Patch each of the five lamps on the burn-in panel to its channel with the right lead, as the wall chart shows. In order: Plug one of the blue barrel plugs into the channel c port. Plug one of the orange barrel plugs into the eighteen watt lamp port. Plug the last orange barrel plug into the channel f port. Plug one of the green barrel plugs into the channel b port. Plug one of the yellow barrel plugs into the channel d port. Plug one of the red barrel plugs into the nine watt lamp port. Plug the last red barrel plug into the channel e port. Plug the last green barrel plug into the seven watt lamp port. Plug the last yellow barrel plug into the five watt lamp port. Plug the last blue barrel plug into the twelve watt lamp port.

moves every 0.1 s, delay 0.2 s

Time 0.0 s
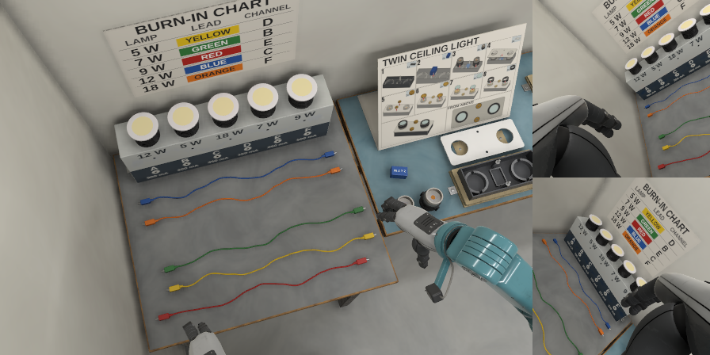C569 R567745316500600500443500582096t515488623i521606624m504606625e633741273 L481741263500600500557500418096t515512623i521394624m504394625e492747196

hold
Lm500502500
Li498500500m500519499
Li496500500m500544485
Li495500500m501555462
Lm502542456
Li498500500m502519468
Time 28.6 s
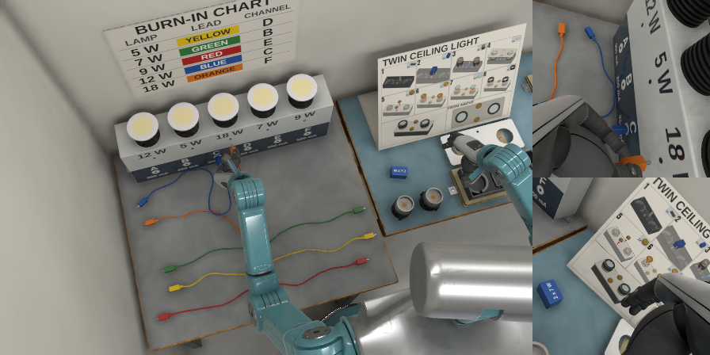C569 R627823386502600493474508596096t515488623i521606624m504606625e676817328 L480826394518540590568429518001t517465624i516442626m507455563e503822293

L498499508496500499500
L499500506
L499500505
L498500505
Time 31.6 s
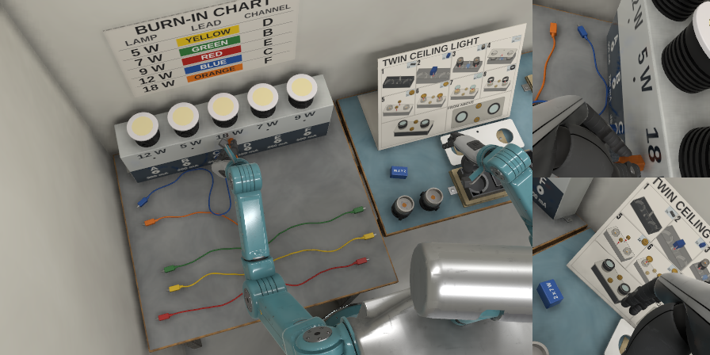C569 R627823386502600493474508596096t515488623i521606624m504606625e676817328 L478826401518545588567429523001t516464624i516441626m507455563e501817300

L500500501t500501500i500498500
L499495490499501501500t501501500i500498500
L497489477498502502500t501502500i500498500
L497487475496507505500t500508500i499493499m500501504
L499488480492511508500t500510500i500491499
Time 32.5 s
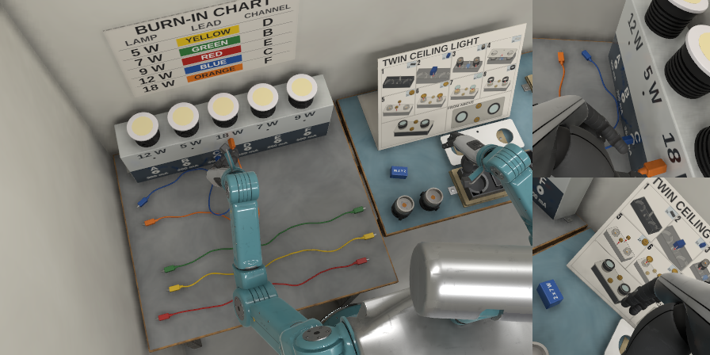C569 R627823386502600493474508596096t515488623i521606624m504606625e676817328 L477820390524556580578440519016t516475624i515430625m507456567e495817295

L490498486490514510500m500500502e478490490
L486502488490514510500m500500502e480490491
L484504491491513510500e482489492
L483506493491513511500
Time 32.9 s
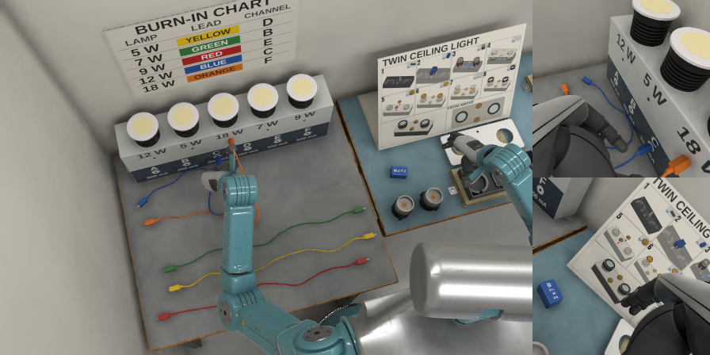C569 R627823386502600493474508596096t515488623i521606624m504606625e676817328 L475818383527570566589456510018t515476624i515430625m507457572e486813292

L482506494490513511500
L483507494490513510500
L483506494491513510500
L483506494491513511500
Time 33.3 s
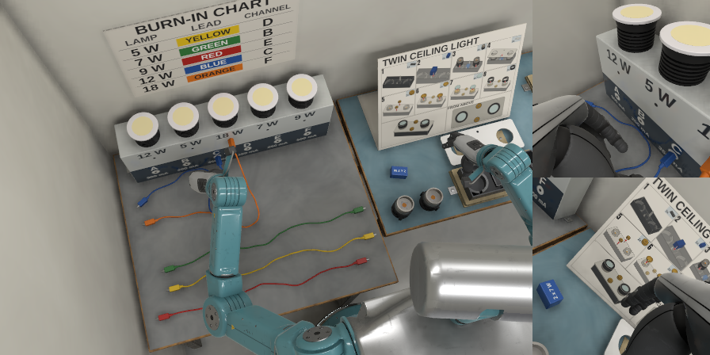C569 R627823386502600493474508596096t515488623i521606624m504606625e676817328 L468821379526583549596472497018t515476624i515430625m506457574e479808289

L484506494490513511500
L484507494490513511500
L484507494491513511500
L484507494491513511500
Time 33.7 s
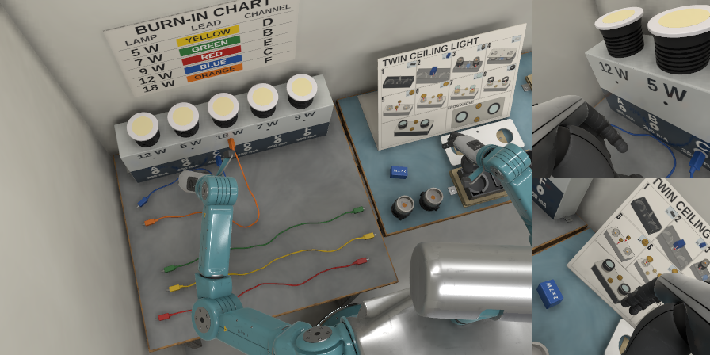C569 R627823386502600493474508596096t515488623i521606624m504606625e676817328 L461824376520592532597486481018t515476624i515430625m506457574e474804287

L484506494491513510500
L484507494490513510500
L484508494490513511500
L484507494491513511500
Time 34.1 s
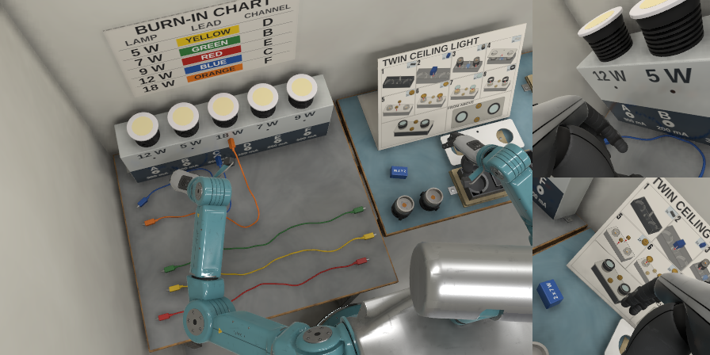C569 R627823386502600493474508596096t515488623i521606624m504606625e676817328 L453827373509598516593497463018t515476624i515430625m506457574e470801285

L484507494491513511500
L484507494491513511500
L485508494490513511500
L485508493490513510500
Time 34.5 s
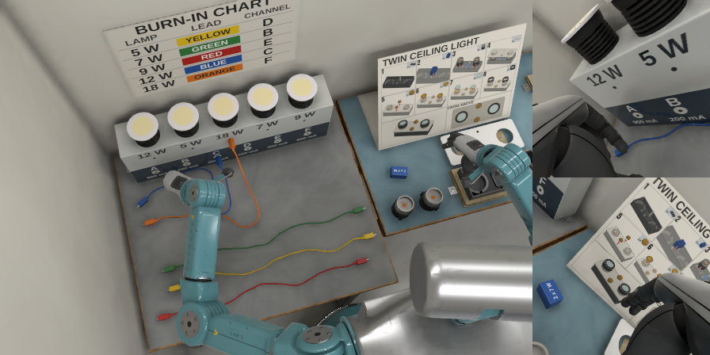C569 R627823386502600493474508596096t515488623i521606624m504606625e676817328 L446831370495600502584505446018t515476624i515430625m506457574e467798283

L485508493491513510500
L484508493491513511500
L485508493491513511500
L485508493490513511500
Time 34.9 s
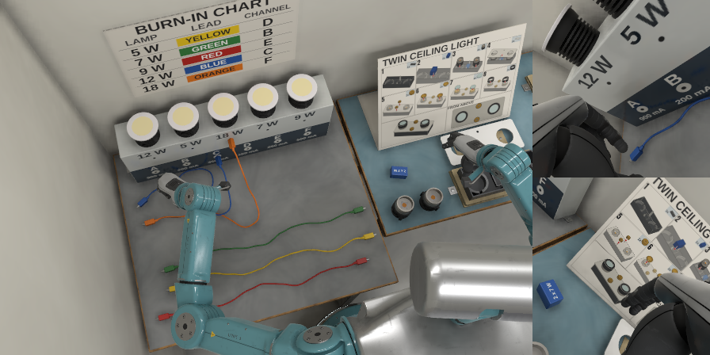C569 R627823386502600493474508596096t515488623i521606624m504606625e676817328 L438834367478597490570509430018t515476624i515430625m506457574e465795281

L485509493490513511500
L484509493491513511500
L486510493491513510500
L487512493490513510500
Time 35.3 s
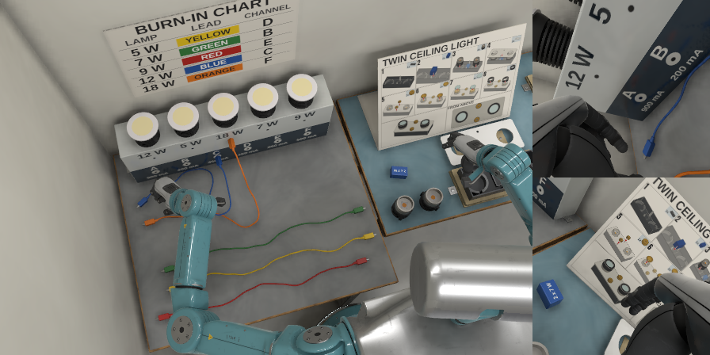C569 R627823386502600493474508596096t515488623i521606624m504606625e676817328 L431837364460590483554508416018t515476624i515430625m506457574e463793278

L488515494490513511500
L491518495491512510500
L494521497494508507500
L496522499498504503500
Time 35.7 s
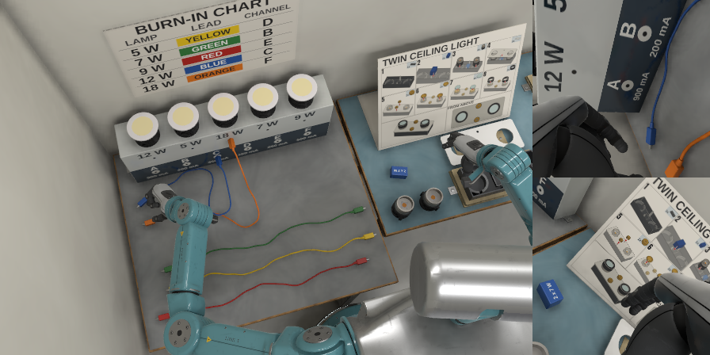C569 R627823386502600493474508596096t515488623i521606624m504606625e676817328 L425842361442579481535503407018t515476624i515430625m506457574e462792275

L498515499
L500506499
L500500500500500500500
hold
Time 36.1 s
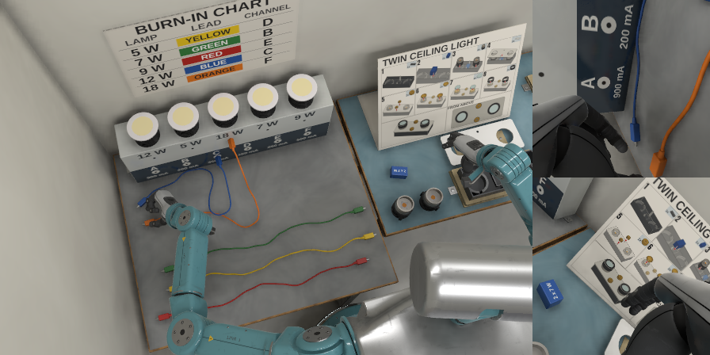C569 R627823386502600493474508596096t515488623i521606624m504606625e676817328 L422850360436575481528500404018t515476624i515430625m506457574e464795275

L500500500
L500502500
L499507499500499500500
L498514498500498500500
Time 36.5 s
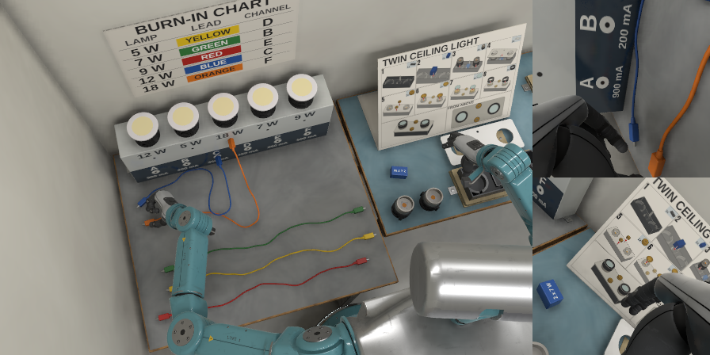C569 R627823386502600493474508596096t515488623i521606624m504606625e676817328 L422850360436574481528500404018t515476624i515430625m506457574e464795275

L498517498500498500500e503504505
L499515499
L499511500500499500500
L500510499
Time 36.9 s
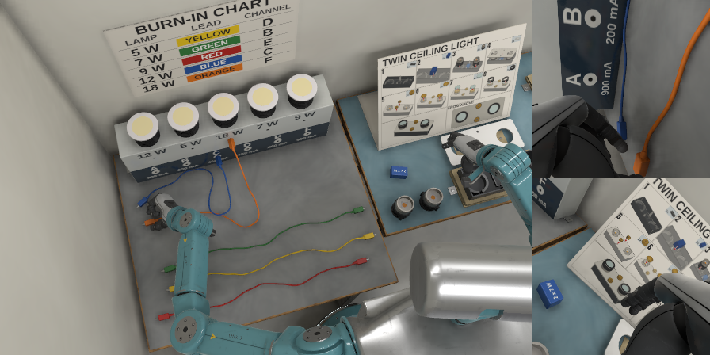C569 R627823386502600493474508596096t515488623i521606624m504606625e676817328 L422856359436574480530500405018t515476624i515430625m506457574e465797276

L500506500
hold
hold
Lt500497500i500503500
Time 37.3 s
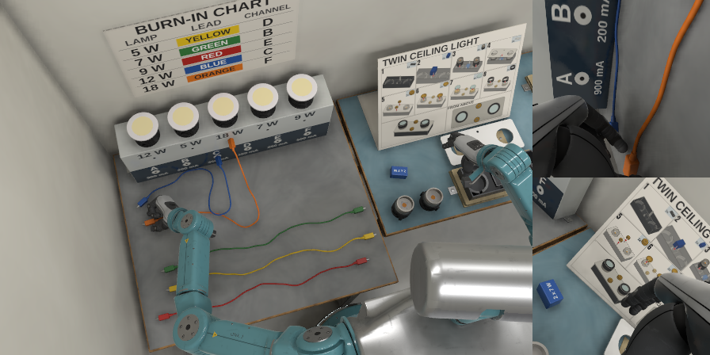C569 R627823386502600493474508596096t515488623i521606624m504606625e676817328 L422859359437574479531500405017t515476624i515430625m506457574e466798278

L500503499t500495500i500505500
Lt501495500
Lt501495500i501506500
L499503499t501495500i501507500
Lt501495500i501507500
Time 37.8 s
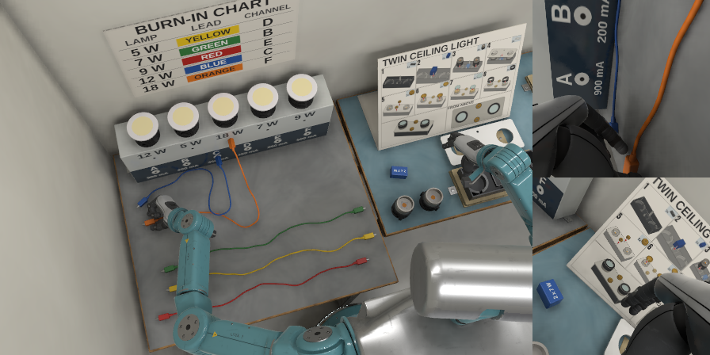C569 R627823386502600493474508596096t515488623i521606624m504606625e676817328 L422859359436574480531500405013t514473625i514431626m506457574e466798278

Lt501495500i501508499
Lt501495500i501510499
Lt501495500
Lt500495500i501509499
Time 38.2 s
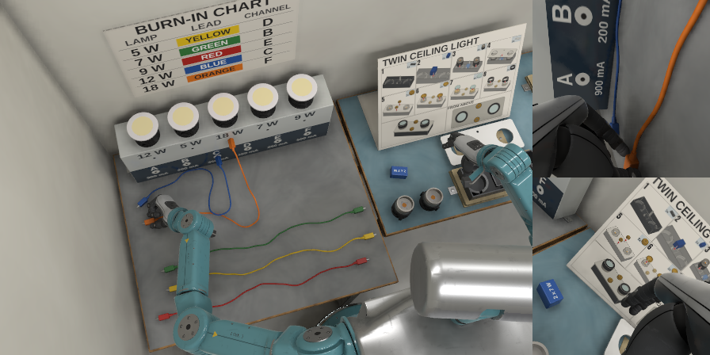C569 R627823386502600493474508596096t515488623i521606624m504606625e676817328 L421858360436574480531501405007t514468625i515435626m506457574e466798278

Lt500495500i501510499
L500502498t501494498i502510497
L501494498499501500500t502485494i503519493m500500497
L504482498498502500500t503476489i505527487
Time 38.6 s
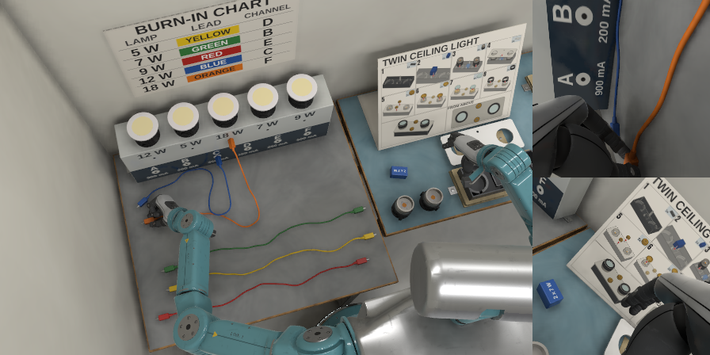C569 R627823386502600493474508596096t515488623i521606624m504606625e676817328 L421858360436574480531501405001t514465625i515439627m506457574e466798278

L514471498497507501500i504523490m500500497
L527467497496513502500t502483494i503515494m500500497
L538470496495516503500t502486495i500513495m500500497
L545474496494516503500t504485494i499517493m500500497
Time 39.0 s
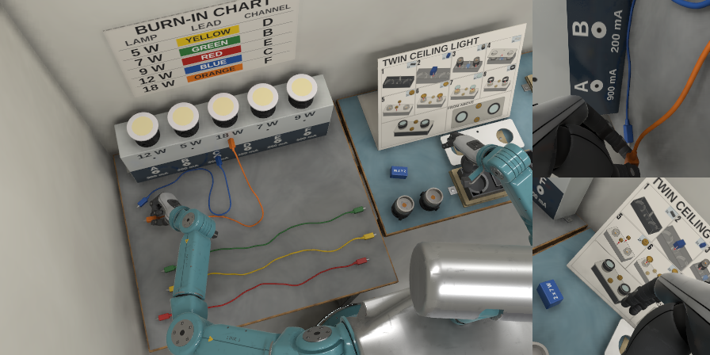C569 R627823386502600493474508596096t515488623i521606624m504606625e676817328 L426850359434573483523498403000t514464624i519442626m506457571e463795274

L550479497494517503500t505482493i502520492m500500497
L551481499494517503500t505479492i504522491m500500497
L551485501494517502500t504477491i504524490m500500497
L552488505494517502500t505474489i503527487m500500497
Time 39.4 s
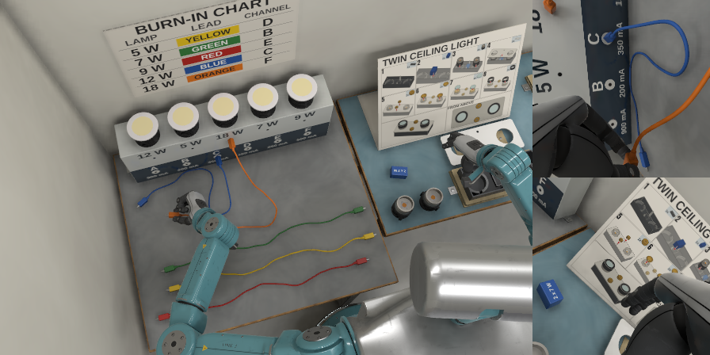C569 R627823386502600493474508596096t515488623i521606624m504606625e676817328 L445839357427569495499491400000t515464624i517441626m506456567e459789268

L553493508494517503500e504506515
L553496510494517503500t505478491i502524489m500499498
L552498512494517503500t505481493i503520492
L552500513494517503500t504487496i501513495
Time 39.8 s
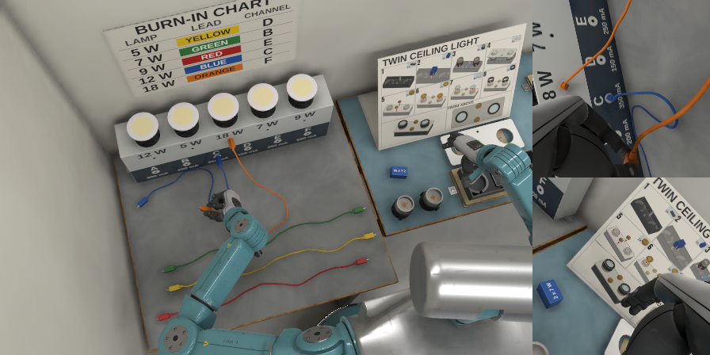C569 R627823386502600493474508596096t515488623i521606624m504606625e676817328 L467834360425565508475482405000t514464624i516441626m506456564e460790271

L552500514494517503500t504488496i498513495m500499499
L551500514494517502500
L551501514494517502500i501513496
L550502515494517502500
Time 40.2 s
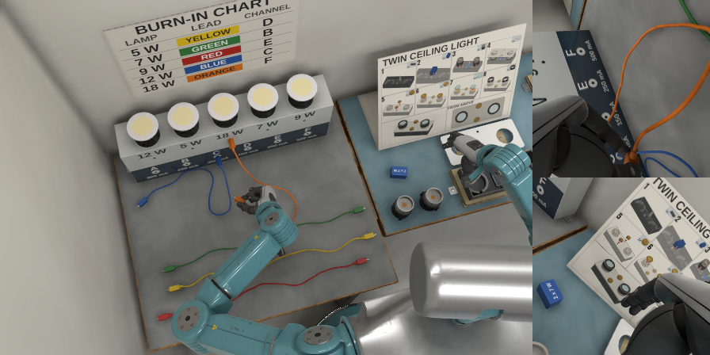C569 R627823386502600493474508596096t515488623i521606624m504606625e676817328 L489834366425563521453472416001t516464624i516441626m506455563e465796281

L548504519495517503500
L546506523495517503500e522504533
L544508527494517502500
L541510531494517502500t501487496i502515495
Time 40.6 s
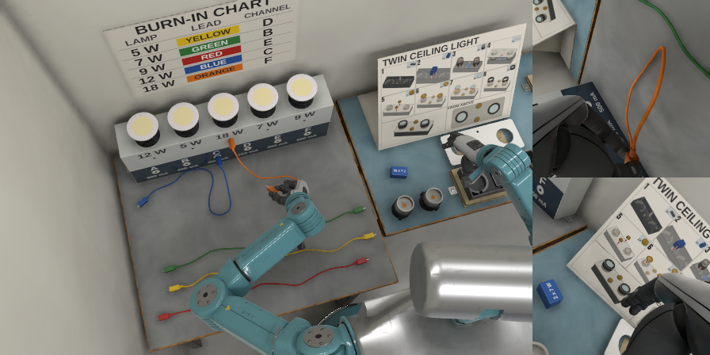C569 R627823386502600493474508596096t515488623i521606624m504606625e676817328 L511835373430562534435464433001t517464624i516441626m506455562e474801293

L537513534495518502500t501484495i503517494
L534514536495518502500t501481493i503520492
L529515538495517502500t502479492i504522491
L523515540495516502500t502477490i504524489
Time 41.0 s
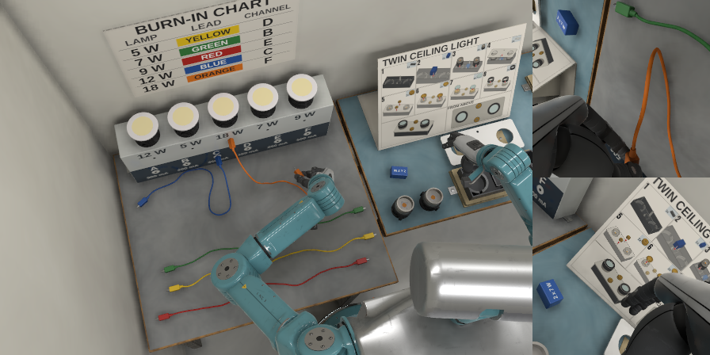C569 R627823386502600493474508596096t515488623i521606624m504606625e676817328 L528840387437563546422456455001t517464624i516441626m506455562e485801307

L513514537496513502500t502474489i504527488
L504511533498509501500i499527487
L498508525499505500500t506475489
L495506519i504526488
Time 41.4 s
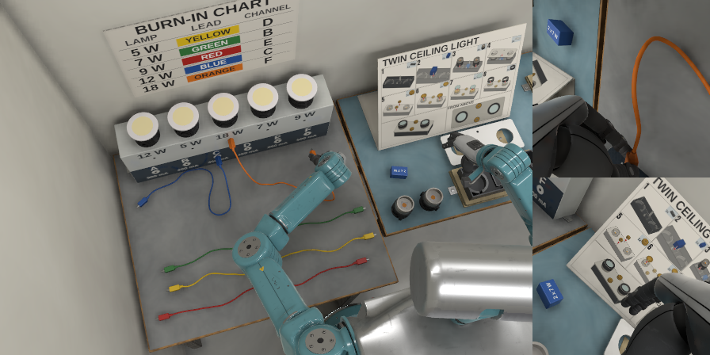C569 R627823386502600493474508596096t515488623i521606624m504606625e676817328 L537846403445564554417450475000t514463624i517441626m506455562e497798319

L496504511t506478491i503524490
Lt505486495i502516494
Lt504488496i502513495
Lt502488496i501513495
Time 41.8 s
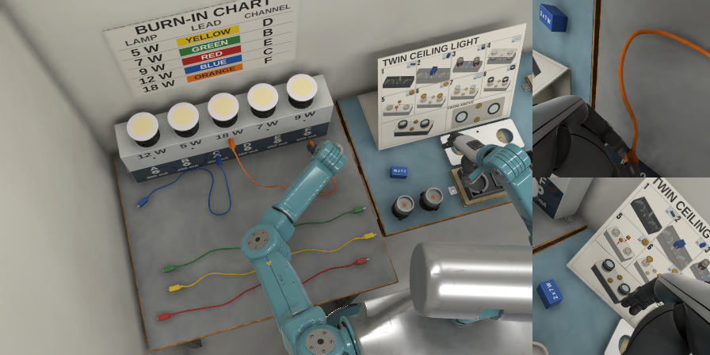C569 R627823386502600493474508596096t515488623i521606624m504606625e676817328 L536849410447565555416450478001t516464624i516441626m506455562e502796322

hold
hold
hold
L498499502499506500500
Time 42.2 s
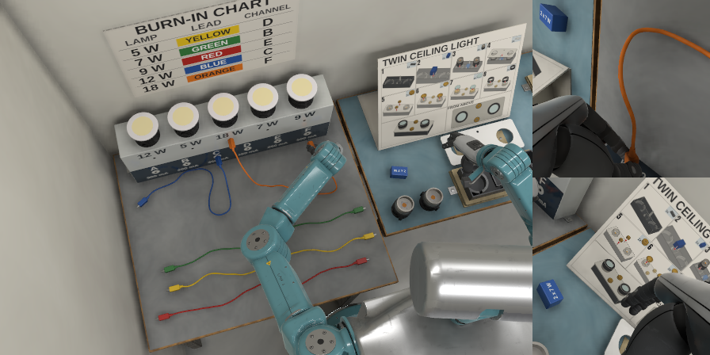C569 R627823386502600493474508596096t515488623i521606624m504606625e676817328 L536848410447564555416450478001t517464624i516441626m506455562e502796322

L497498505499510500500
L497498507500508500500
L498499507500503500500
L499500506
